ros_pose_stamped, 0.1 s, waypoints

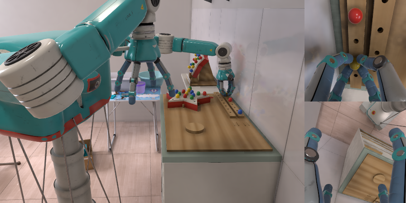R 394 -145 247, 0 0 -100, 1 100 0, 126, tips 0 -73 123, 72 0 123, 0 72 123, -72 0 123. L 576 515 38, 13 5 -99, -45 -89 -10, 14, tips 0 12 124, 14 0 124, 0 -15 124, -14 0 124. Base. Camera 603 -685 436, -31 88 -36, 95 32 -2
right_pose: {position: {x: 0.3936, y: -0.1450, z: 0.2470}, orientation: {x: -0.004, y: -1.000, z: 0.000, w: 0.001}}
right_gripper: {position: 0.1261}
right_thumb: {thumb_x: 0.0000, thumb_y: -0.0726, thumb_z: 0.1232}
right_index: {index_x: 0.0724, index_y: 0.0000, index_z: 0.1233}
right_middle: {middle_x: 0.0000, middle_y: 0.0724, middle_z: 0.1233}
right_ring: {ring_x: -0.0724, ring_y: 0.0000, ring_z: 0.1233}
left_pose: {position: {x: 0.5759, y: 0.5151, z: 0.0375}, orientation: {x: -0.970, y: 0.233, z: -0.059, w: 0.038}}
left_gripper: {position: 0.0143}
left_thumb: {thumb_x: 0.0000, thumb_y: 0.0124, thumb_z: 0.1238}
left_index: {index_x: 0.0139, index_y: 0.0000, index_z: 0.1239}
left_middle: {middle_x: 0.0000, middle_y: -0.0153, middle_z: 0.1241}
left_ring: {ring_x: -0.0143, ring_y: 0.0000, ring_z: 0.1237}
base: {forward: 0.0000, left: 0.0000, turn_left: 0.000}

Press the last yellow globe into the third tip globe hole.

right_pose: {position: {x: 0.3934, y: -0.1441, z: 0.2469}, orientation: {x: 0.000, y: -1.000, z: 0.000, w: 0.001}}
left_pose: {position: {x: 0.5760, y: 0.5154, z: 0.0378}, orientation: {x: -0.970, y: 0.233, z: -0.059, w: 0.038}}
left_gripper: {position: 0.0000}
left_thumb: {thumb_x: 0.0000, thumb_y: 0.0079, thumb_z: 0.1212}
left_index: {index_x: 0.0055, index_y: 0.0000, index_z: 0.1197}
left_middle: {middle_x: 0.0000, middle_y: -0.0071, middle_z: 0.1197}
left_ring: {ring_x: -0.0078, ring_y: 0.0000, ring_z: 0.1199}
base: {forward: 0.0006, left: 0.0001, turn_left: -0.001}
